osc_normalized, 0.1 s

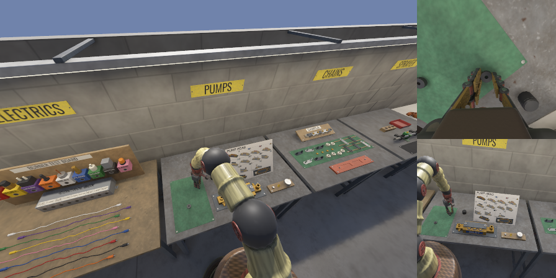R 610 315 22, 0 0 -100, 94 -33 0, 26. Base. Camera 63 202 1057, 72 4 -69, 7 -100 0

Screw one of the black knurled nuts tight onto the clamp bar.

[-0.002, -0.044, 0.018, -0.003, -0.010, 0.028, 0.99, 0.000, 0.000, 0.000]
